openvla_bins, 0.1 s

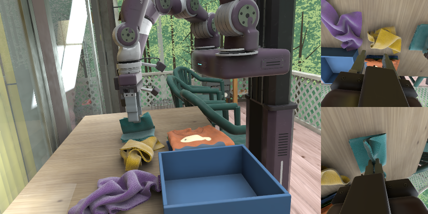R -95 46 989, 7 78 62, -11 -61 78, 8. L -74 21 728, 9 96 26, 9 -27 96, 51. Base. Camera 373, -8 -96 -26

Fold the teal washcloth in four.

129 132 127 132 126 131 14 129 129 123 128 128 128 138 128 128 128
